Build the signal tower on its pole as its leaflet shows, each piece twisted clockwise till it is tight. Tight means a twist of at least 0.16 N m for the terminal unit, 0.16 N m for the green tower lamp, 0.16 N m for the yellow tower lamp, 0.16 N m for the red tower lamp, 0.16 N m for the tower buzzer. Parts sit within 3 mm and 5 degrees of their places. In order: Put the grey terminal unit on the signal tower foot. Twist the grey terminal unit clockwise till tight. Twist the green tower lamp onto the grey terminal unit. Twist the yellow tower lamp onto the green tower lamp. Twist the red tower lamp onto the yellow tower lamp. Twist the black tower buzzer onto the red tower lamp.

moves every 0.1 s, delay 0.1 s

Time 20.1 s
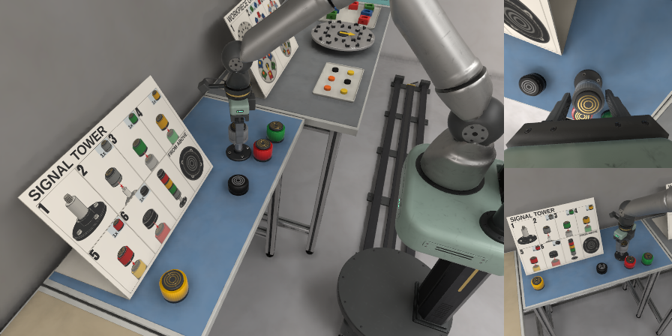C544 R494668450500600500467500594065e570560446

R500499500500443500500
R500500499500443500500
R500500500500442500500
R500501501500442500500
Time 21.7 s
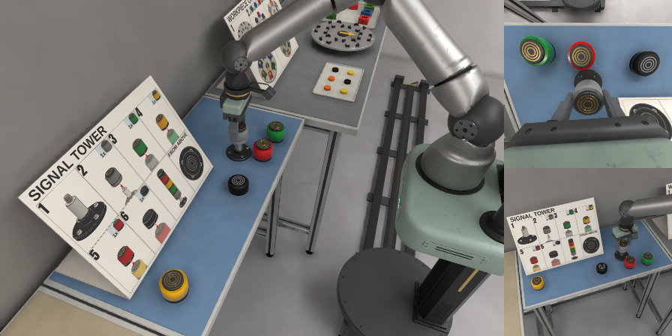C544 R494668450500600500463500407054e573570467

R500501499500551501500
R500501499500554501500
R500501499500555500500
R500501500500555500500
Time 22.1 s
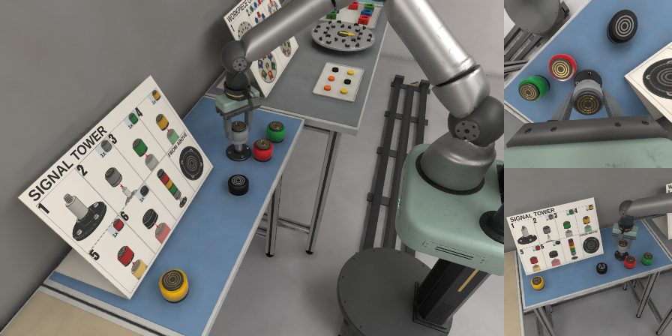C544 R494668450500600500408500460054e572565459

R500501499500555500500
R500501499500555500500e497493485
R500501499500555500500
R500501500500554500500
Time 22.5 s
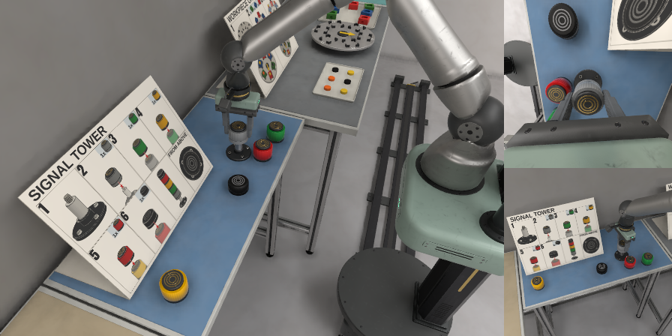C544 R494668450500600500410500543054e571562452

R500501499500554500500
R500501499500555500500
R500501499500555500500
R500501499500554500500
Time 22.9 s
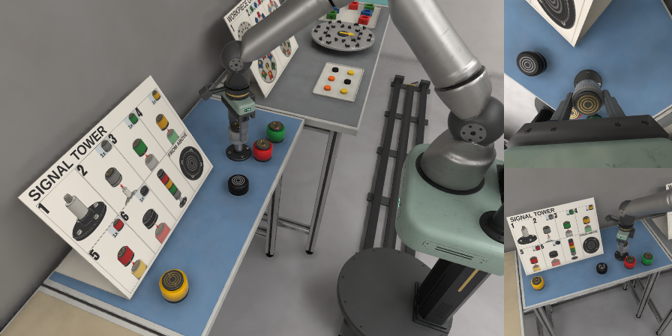C544 R494668450500600500472500596054e569559444

R500501499500554500500
R500501499500555500500
R500501499500555500500
R500501499500555500500
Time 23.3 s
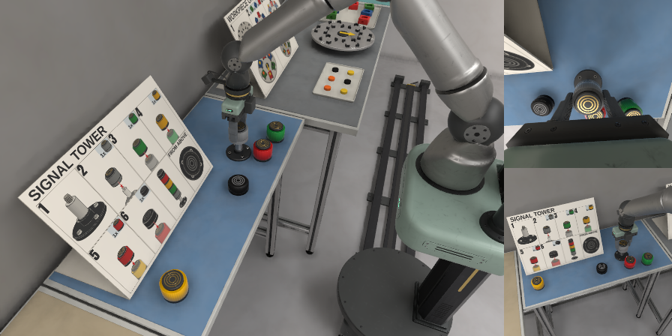C544 R494668451500600500553500585054e567558436

R500501499500554500500
R500500499500554500500e496500487
R500500499500554500500
R500500499500555500500
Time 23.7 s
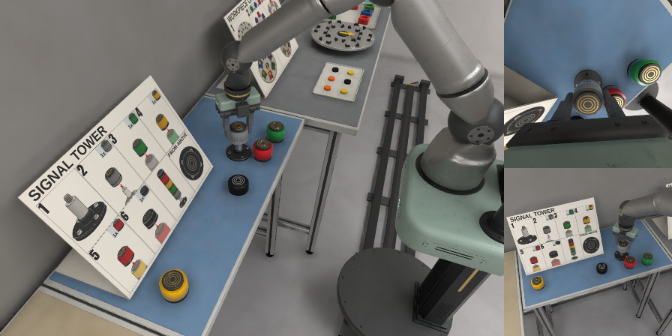C544 R494668451500600500599500517054e565558430

R500500499500555500500
R500500499500554500500
R500500499500554500500
R500500499500555500500
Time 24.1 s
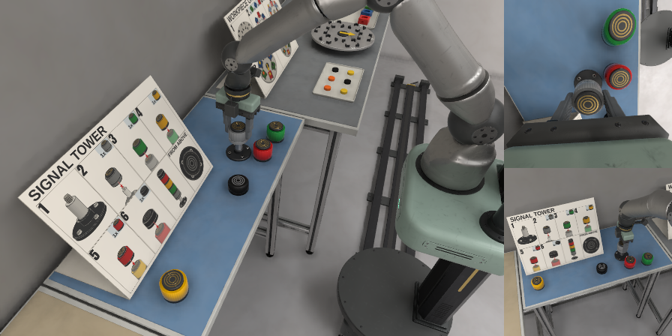C544 R494668451500600500578500438054e563559422

R500500499500555500500
R500500499500554500500
R500500499500552500500
R500500499500540500500
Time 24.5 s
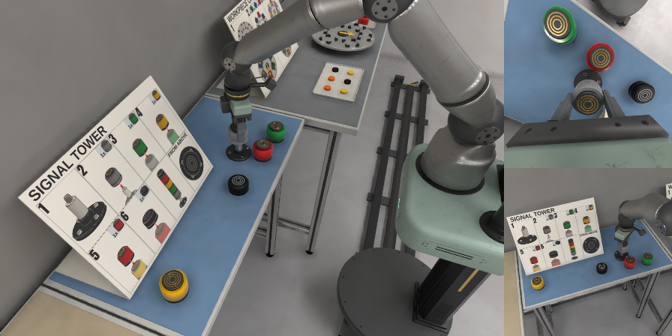C544 R494668451500600500506500400054e561561414

R500500499500526500500
R500500499500513500500
R500500499500506500500
hold
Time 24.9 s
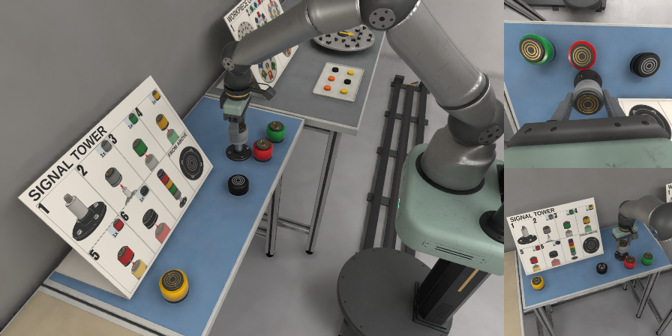C544 R494668451500600500474500403055e560561412

hold
R500500500500500500500
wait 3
R500500499500501500521
R501499499500501500526
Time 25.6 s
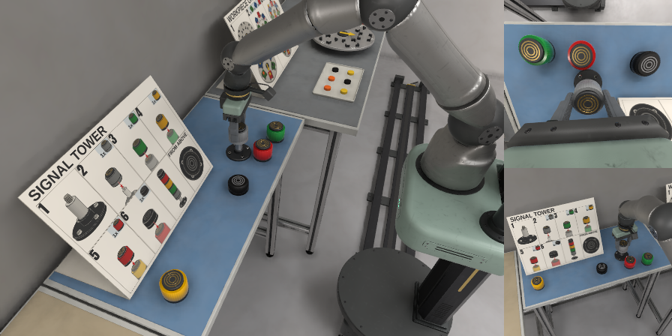C544 R494668451500600500474500404054e560561412

R507491498500495500500
R514483500500485500500
R520481502500471500500
R524484504500459500500
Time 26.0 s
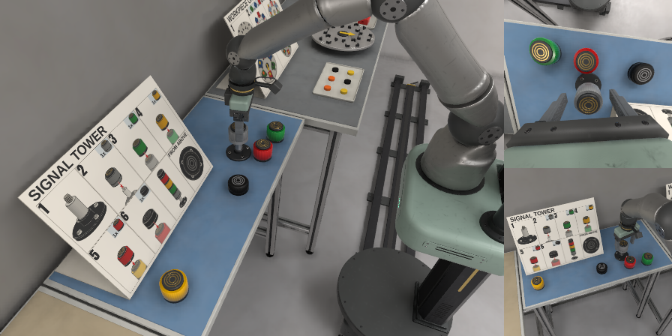C544 R499663450500600500498500400080e566555413

R525488506500453500500
R525491508500452499500
R524495509500452499500
R524497510500453500500
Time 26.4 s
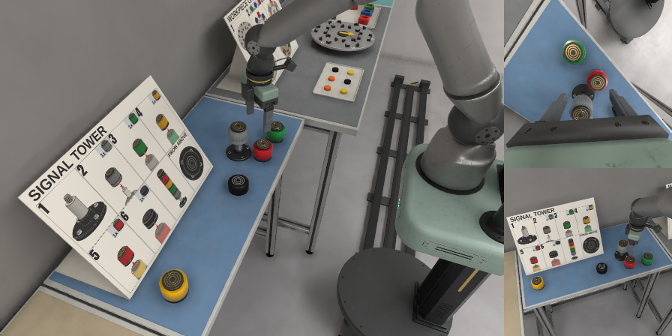C544 R510658453500600500565500424080e577548420

R523500512500453500500
R522502513500452499500
R520505515500452499500
R518508517500453500500
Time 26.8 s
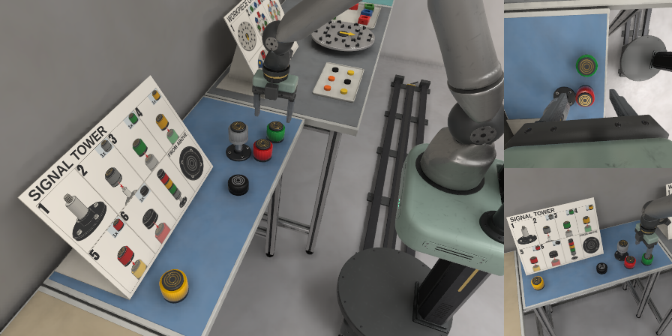C544 R520659459500600500599500488080e583544427

R512513519500454500500
R505516519500457499500
R499514514500468499500
R496509509500480500500
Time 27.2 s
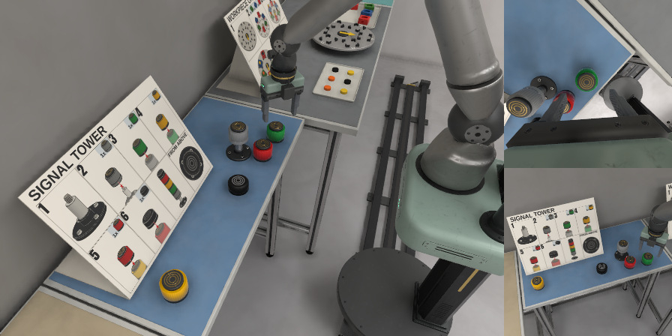C544 R523665467500600500588500548080e583546435

R496505504500490500500
hold
R500500500
hold
R500502500
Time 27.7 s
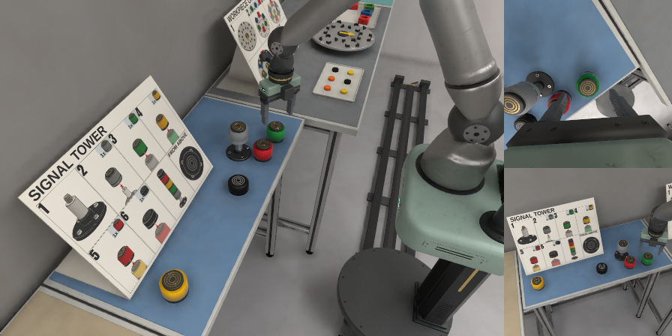C544 R522666468500600500583500555080e582547437

R499514500
R499526501
R499530501
R500527501
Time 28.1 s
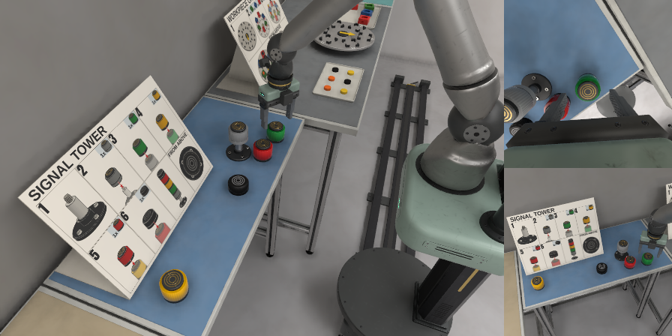C544 R522674468501600500583499555080e577551439

R500519501
R500510500500500501469
hold
R499501500500500500500
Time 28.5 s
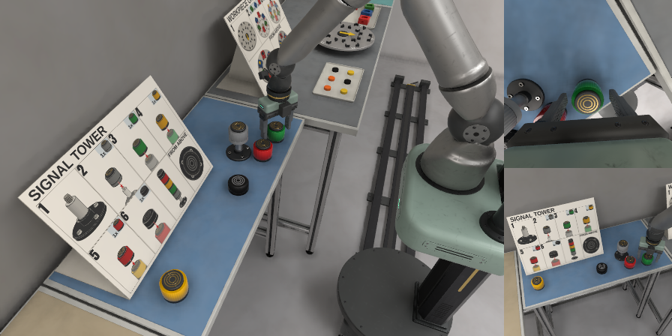C544 R522681468500600500583500555055e574554441

hold
hold
R500500500500500500493
R500500500500500500504
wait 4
R501494501500499500500
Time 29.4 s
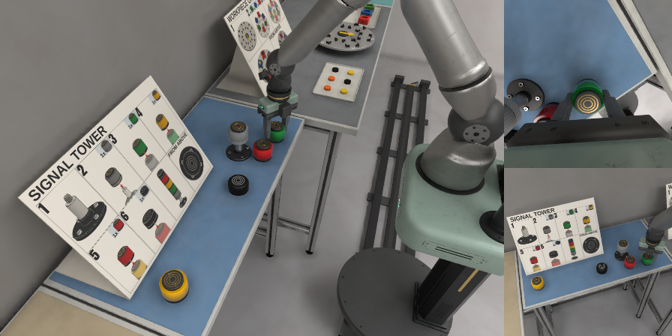C544 R522681468500600500583500555054e574554441

R502486502500496500500
R502474501500482500500
R500466500500467500500
R495464497500458500500
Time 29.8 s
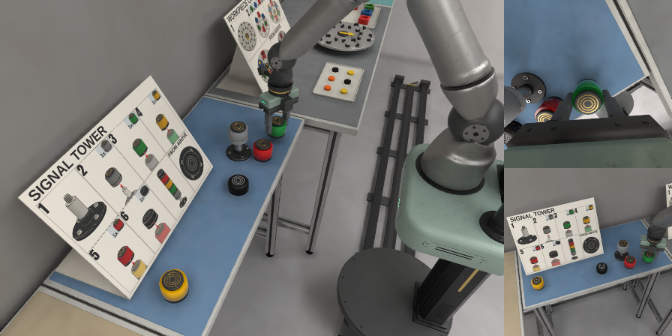C544 R522673469500600500571500571054e581549440

R491467494500453499500
R486471491500452499500
R483475489500452500500
R479479487500452500500
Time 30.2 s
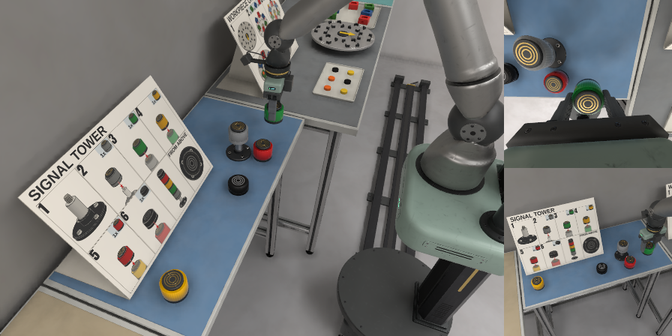C544 R517659466500600500507500600054e586546441

R477483485500453500500
R475488484500453500500
R474491483500452500500
R471495481500452500500
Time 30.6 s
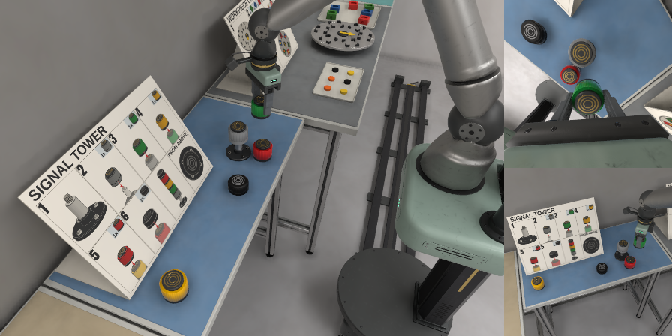C544 R507652459500600500438500578054e583549444

R470499481500454500500
R475504484500463500500
R482507488499473501500
R490505493499485501500
